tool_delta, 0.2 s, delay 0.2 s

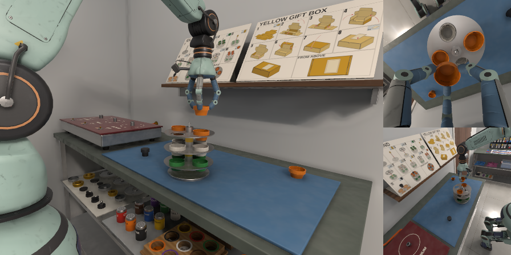R 34 39 682, 1 100 -1, 19 1 98, 48, tips 0 -32 146, 28 16 146, -27 16 146. Base. Camera 291, 0 17 99, 100 -2 0

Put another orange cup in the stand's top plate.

R511551542499500505485t500508498i489494497m511494496 B500500500
